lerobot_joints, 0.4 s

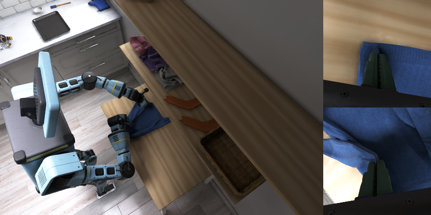R joints 63 19 -70 108 32 -86 108, 451 -1 872, 39 20 -90, -47 -80 -38, 3. L joints 90 11 -101 56 61 -45 57, 673 72 835, 50 -13 -86, -8 -99 10, 2. Torso joints 479. Base. Camera 322 -699 2236, 26 43 -87, 85 -53 -1
{"right_j1.pos": 63.2, "right_j2.pos": 18.8, "right_j3.pos": -70.1, "right_j4.pos": 107.7, "right_j5.pos": 32.0, "right_j6.pos": -86.3, "right_j7.pos": 108.1, "right_grip.pos": 3, "left_j1.pos": 90.4, "left_j2.pos": 11.2, "left_j3.pos": -100.8, "left_j4.pos": 55.7, "left_j5.pos": 61.3, "left_j6.pos": -45.5, "left_j7.pos": 56.6, "left_grip.pos": 2, "t1.pos": 478.9, "forward.pos": 0.0, "left.pos": 0.0, "turn_left.pos": 0.0}

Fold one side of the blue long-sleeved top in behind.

{"right_j1.pos": 58.9, "right_j2.pos": 17.8, "right_j3.pos": -67.9, "right_j4.pos": 103.9, "right_j5.pos": 29.6, "right_j6.pos": -87.2, "right_j7.pos": 117.9, "right_grip.pos": 1, "left_j1.pos": 89.7, "left_j2.pos": 9.9, "left_j3.pos": -100.6, "left_j4.pos": 54.2, "left_j5.pos": 60.2, "left_j6.pos": -45.8, "left_j7.pos": 59.4, "left_grip.pos": 0, "t1.pos": 478.4, "forward.pos": -0.1, "left.pos": 0.0, "turn_left.pos": 0.0}
